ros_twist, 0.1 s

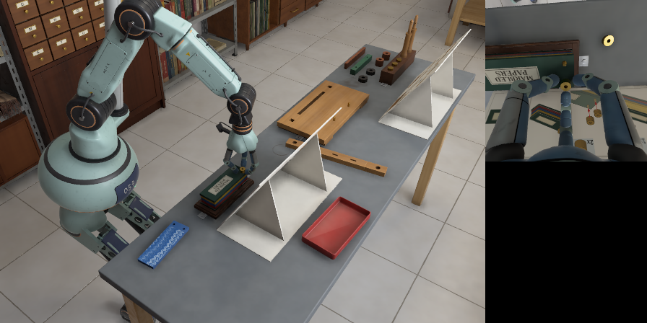R 437 59 75, 0 0 -100, 76 65 0, 26, tips 0 -21 147, 18 10 147, -18 10 146. Base. Camera 812 -952 1004, -27 72 -64, 94 34 -1

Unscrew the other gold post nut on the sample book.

twist: {linear: {x: 0.000, y: 0.000, z: 0.000}, angular: {x: -0.01, y: 0.00, z: -2.06}}
gripper: {position: 0.027}
thumb: {thumb_x: 0.000, thumb_y: 0.000, thumb_z: 0.000}
index: {index_x: 0.000, index_y: 0.000, index_z: 0.000}
middle: {middle_x: 0.000, middle_y: 0.000, middle_z: 0.000}
cmd_vel: {linear: {x: 0.000, y: 0.000}, angular: {z: 0.00}}
